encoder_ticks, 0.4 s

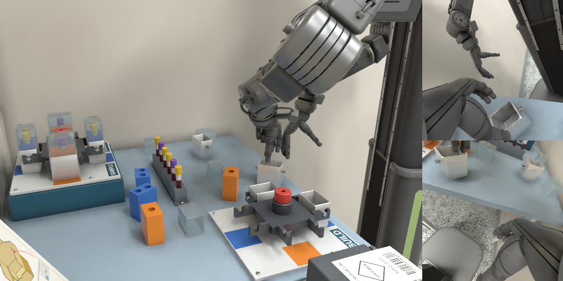R joints -51 12 -14 120 3 -51 22, 119 -129 838, -39 22 -90, 92 1 -39, 81, tips 13 -10 103, 18 89 104, 3 90 105, -11 90 102, -24 88 86. L joints 46 43 -101 114 68 -39 -44, 241 54 904, -1 1 -100, 36 93 0, 56, tips 13 -5 104, 20 -73 105, 5 -73 105, -8 -34 55, -18 -32 50. Torso joints 919. Base. Camera 383 956 1287, 1 -93 -36, -100 -1 0
1464,2183,1893,3413,2082,1468,2295,81,13,-10,103,18,89,104,3,90,105,-11,90,102,-24,88,86,2569,2539,893,3341,2816,1604,1546,56,13,-5,104,20,-73,105,5,-73,105,-8,-34,55,-18,-32,50,919,0,0,2048

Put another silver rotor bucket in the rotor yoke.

1464,2184,1893,3413,2082,1468,2295,81,13,-10,103,18,89,104,3,90,105,-11,90,102,-24,88,86,2567,2541,893,3341,2815,1607,1544,56,14,-4,104,20,-74,105,5,-74,105,-8,-34,55,-18,-32,49,919,0,0,2048
